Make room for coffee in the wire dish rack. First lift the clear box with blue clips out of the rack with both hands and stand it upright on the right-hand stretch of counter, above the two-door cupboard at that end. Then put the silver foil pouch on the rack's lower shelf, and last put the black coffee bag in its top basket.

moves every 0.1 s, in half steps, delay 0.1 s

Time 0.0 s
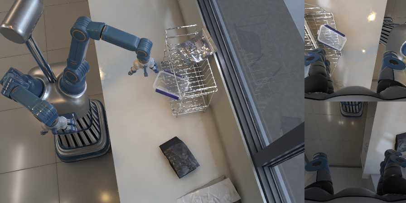C566 R404826354500600500598500521114t500428616i515570617m485570617e353811397 L501852449500600500402500479114t500572616i515429617m485429617e426794470

hold
R500502500 L500502500
R500510500e500512500 L500510500e500512500
R500522500e502524499 L500522500e500524500
R498532501e502536499 L500532500e500534500
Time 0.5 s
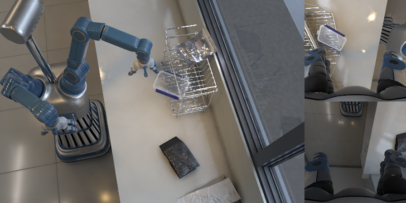C566 R405829354500600500598500521114t500428616i515570617m485570617e353813397 L501855449500600500402500479114t500572616i515429617m485429617e426796470

R498540501e497538502 L500540500e500540500
R498550501e491536501 L498548501e500542500
R501550502e491536501 L498550501e500542500
R500544500e496538501 L500544500e500540500
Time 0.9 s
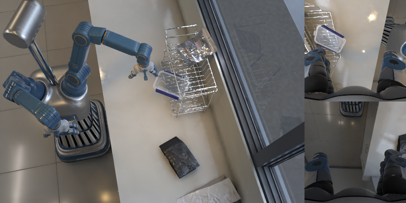C566 R405839354500600500598500521114t500428616i515570617m485570617e351821397 L500865449500600500402500479114t500572616i515429617m485429617e426805470

R500538500e498540501 L500540500e500540500
R498538501e500540500 L500540500e500540500
R498540501e498540501 L500540500e500540500
R500542500e497540499 L501542502e500540500
